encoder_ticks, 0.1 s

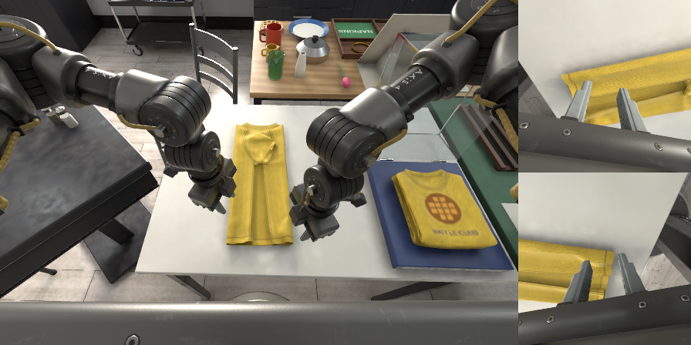R joints 99 11 -119 136 -58 -15 97, 329 -100 76, 0 11 -99, -93 -36 -4, 38. L joints 92 18 -103 126 -71 -10 81, 391 82 92, 2 -15 -99, 91 -41 8, 37. Torso joints 735. Base. Head 0 56. Camera 121 0 619, 56 0 -83, 0 -100 0
3174,2176,695,3594,1383,1873,3149,38,3090,2248,871,3477,1244,1935,2972,37,735,0,0,2048,2047,2685

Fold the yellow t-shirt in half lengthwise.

3156,2166,687,3578,1394,1850,3225,38,3074,2223,856,3503,1243,1911,3105,37,739,0,0,2048,2045,2684
